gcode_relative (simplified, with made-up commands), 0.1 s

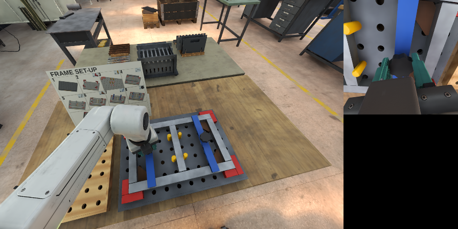R 683 245 74, 0 0 -100, -28 96 0, 43. Base. Head -12 55. Camera 513 180 543, 56 -12 -82, -21 -98 0

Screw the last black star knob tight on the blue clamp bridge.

G91 G1 X0.0 Y0.0 Z0.0 A0.0 B0.0 C-0.3 S58.4
